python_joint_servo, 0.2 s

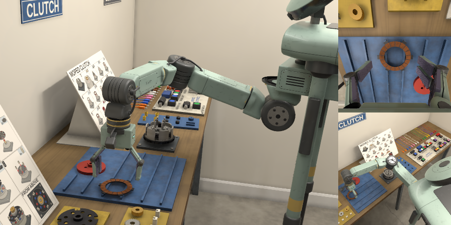R joints -14 107 -92 81 -72 91 -12, 552 476 876, 0 -1 -100, 96 29 -1, 106. Torso joints 581. Base. Camera -13 1371 1426, 40 -86 -32, -89 -44 6
arm.servo_j([-0.240, 1.873, -1.599, 1.422, -1.264, 1.595, -0.201])
arm.gripper.move(0.106)
torso.move(0.581)
base.move(0.000, 0.000, 0.000)

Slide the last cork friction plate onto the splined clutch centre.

arm.servo_j([-0.237, 1.870, -1.599, 1.426, -1.269, 1.588, -0.200])
